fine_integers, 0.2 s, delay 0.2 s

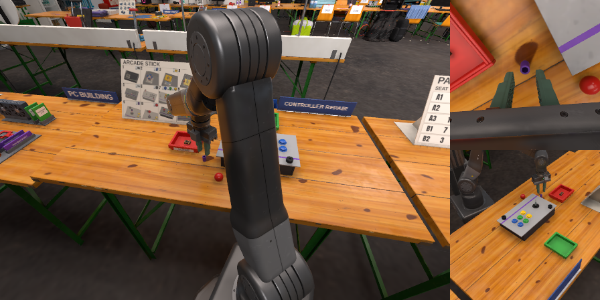R 376 368 58, 0 0 -100, -19 -98 0, 30. Base. Camera -94 39 568, 67 33 -67, 45 -90 0
37599,36821,5785,-31241,3066,10,2966,0,0,0

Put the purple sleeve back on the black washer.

37580,36890,3165,-31237,3067,9,2966,-6,4,0
